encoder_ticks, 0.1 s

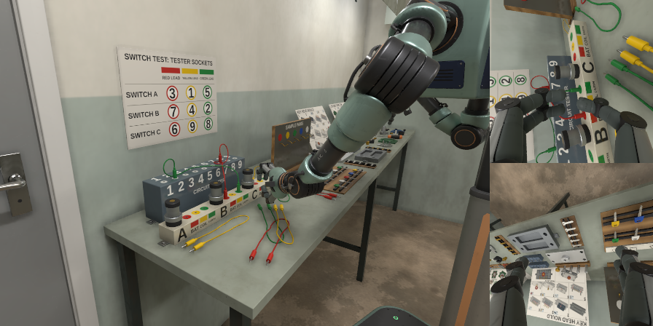R joints -3 11 138 1 -110 -92, 428 -292 223, 42 -15 -89, -6 98 -19, 126, tips 0 -75 146, 12 74 147, -12 74 147. L joints -54 60 99 55 30 -5, 373 464 107, 94 -15 -32, -31 9 -95, 14, tips 0 16 130, 12 -15 130, -12 -15 131. Torso joints 822. Base. Camera -305 993 420, 79 -54 -28, -56 -83 1
2015,2169,3616,2055,796,997,126,0,-75,146,12,74,147,-12,74,147,1438,2728,3172,2673,2392,1987,14,0,16,130,12,-15,130,-12,-15,131,822,0,0,2048

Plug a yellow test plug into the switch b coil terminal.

2015,2170,3616,2056,796,998,126,0,-75,146,12,74,147,-12,74,147,1461,2750,3209,2685,2254,1832,14,0,16,130,12,-15,131,-12,-16,131,822,0,0,2048
